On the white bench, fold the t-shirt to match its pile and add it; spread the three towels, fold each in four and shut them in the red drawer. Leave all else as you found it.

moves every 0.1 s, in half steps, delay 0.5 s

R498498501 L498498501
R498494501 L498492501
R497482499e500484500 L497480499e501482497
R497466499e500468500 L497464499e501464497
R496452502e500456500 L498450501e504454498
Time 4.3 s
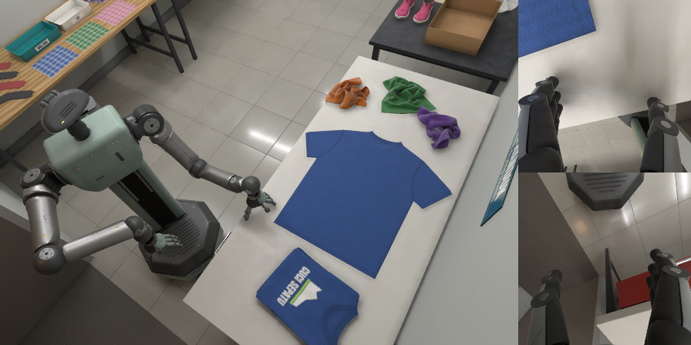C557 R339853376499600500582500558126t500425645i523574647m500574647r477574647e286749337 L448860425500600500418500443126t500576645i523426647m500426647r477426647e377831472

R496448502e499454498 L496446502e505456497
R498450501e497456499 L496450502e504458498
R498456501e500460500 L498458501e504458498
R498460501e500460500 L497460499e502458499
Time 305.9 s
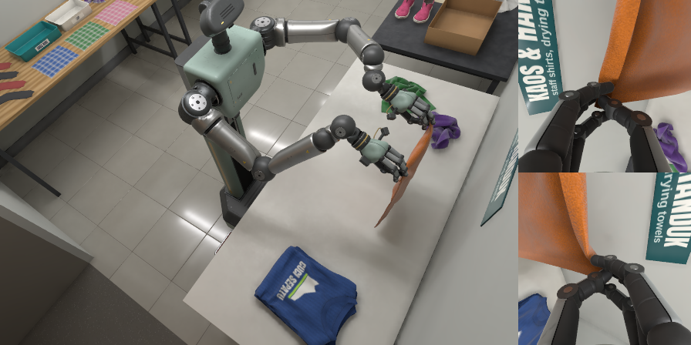C557 R577740389572545447537411474000t500502640i523490641m500512649r477489641e464769424 L611739439573543447464590525000t500499641i523503642m500483651r477510640e558724553

hold
hold
hold
hold
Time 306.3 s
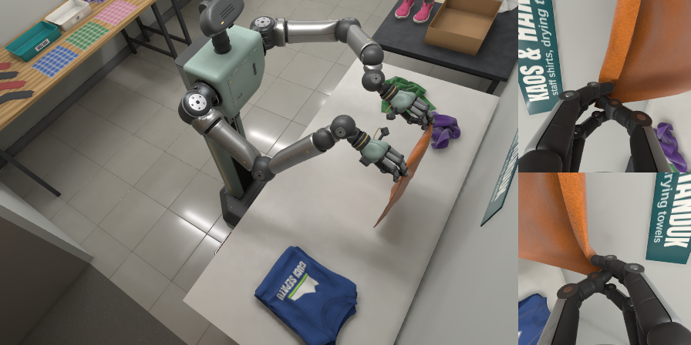C557 R577740389572545447537411474000t500502640i523490641m500512649r477489641e464769424 L610739439573543447464590525000t500499641i523503642m500483651r477510640e558724553

hold
hold
hold
hold
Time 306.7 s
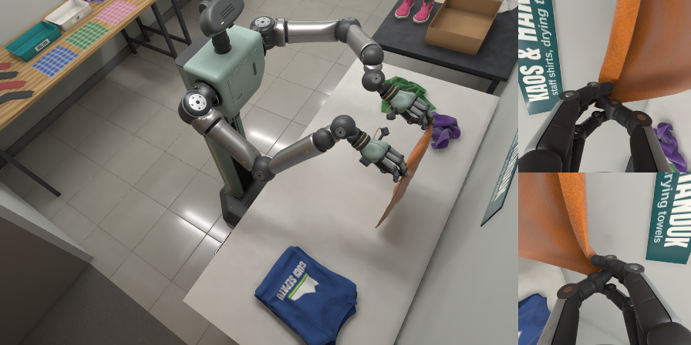C557 R577740389572545447537411474000t500502640i523490641m500512649r477489641e464769424 L610739439573543447464590525000t500499641i523503642m500483651r477510640e558724553

hold
hold
hold
hold
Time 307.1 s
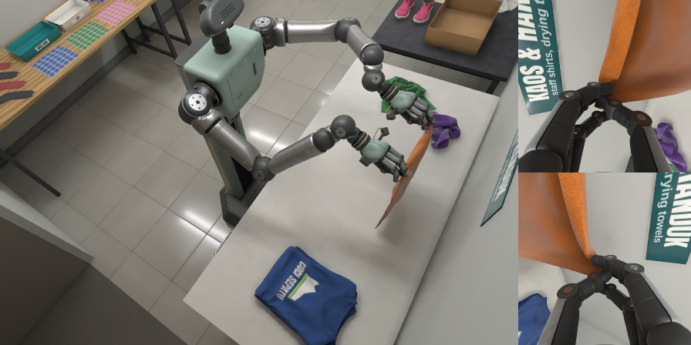C557 R577740389572545447537411474000t500502640i523490641m500512649r477489641e464769424 L610739439573543447464590525000t500499641i523503642m500483651r477510640e558724553

hold
hold
hold
hold
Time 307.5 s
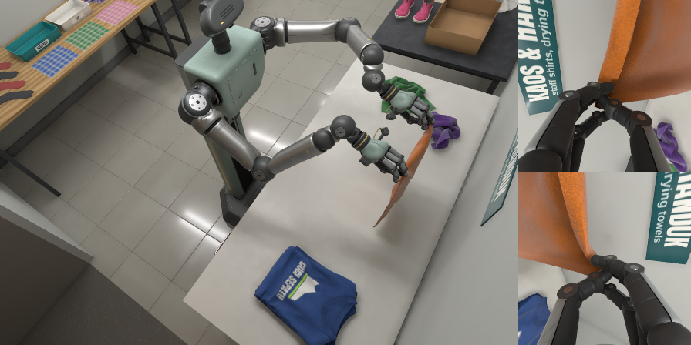C557 R577740389572545447537411474000t500502640i523490641m500512649r477489641e464769424 L610739439573543447464590525000t500499641i523503642m500483651r477510640e558724553

hold
hold
R492508503501500502500 L493508505501498502500
R486518507503498501500 L487518506
